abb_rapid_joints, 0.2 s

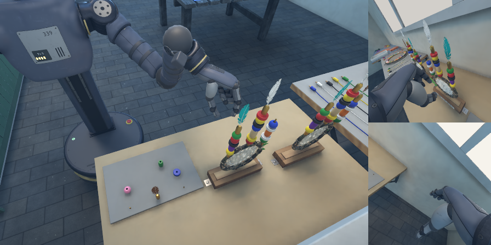R joints 99 51 -67 108 -107 95 -127, 540 -220 1035, 0 0 -100, 100 0 0, 96, tips 15 -12 123, 21 106 124, 4 106 125, -13 107 122, -28 104 102. L joints 50 29 -4 99 -1 -103 53, 632 433 976, 40 0 -91, -49 -84 -21, 16, tips 15 -25 124, 15 -68 126, 7 -43 74, -10 -40 66, -21 -39 60. Torso joints 549. Base. Camera 907 179 1362, -57 27 -77, 41 91 2
T_ROB_R: MoveAbsJ [98.7,51.1,-67.4,108.3,-106.5,95.2,-127.1], vmax, fine, tool0;
T_ROB_R: g_MoveTo 96.0;
T_ROB_R: Set_thumb [14.9,-12.1,123.1];
T_ROB_R: Set_index [21.1,105.7,124.2];
T_ROB_R: Set_middle [4.0,106.3,125.3];
T_ROB_R: Set_ring [-12.5,106.7,121.6];
T_ROB_R: Set_little [-28.2,104.4,102.2];
T_ROB_L: MoveAbsJ [50.2,29.1,-3.6,98.9,-1.1,-102.8,52.9], vmax, fine, tool0;
T_ROB_L: g_MoveTo 15.5;
T_ROB_L: Set_thumb [15.4,-25.4,124.1];
T_ROB_L: Set_index [15.3,-68.5,125.6];
T_ROB_L: Set_middle [6.6,-43.4,74.1];
T_ROB_L: Set_ring [-9.5,-40.1,65.6];
T_ROB_L: Set_little [-20.9,-38.9,59.6];
Set_torso [549.3];
Set_base [0.0,0.0,0.0];

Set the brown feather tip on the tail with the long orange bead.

T_ROB_R: Set_thumb [14.9,-12.0,123.1];
T_ROB_L: MoveAbsJ [41.4,27.9,-7.2,104.4,-5.6,-97.3,57.3], vmax, fine, tool0;
T_ROB_L: g_MoveTo 15.1;
T_ROB_L: Set_thumb [15.5,-25.4,124.1];
T_ROB_L: Set_index [15.2,-68.2,125.6];
T_ROB_L: Set_middle [6.6,-43.5,74.3];
T_ROB_L: Set_ring [-9.6,-40.4,65.1];
T_ROB_L: Set_little [-20.7,-38.8,59.6];
Set_base [-0.2,0.0,0.0];
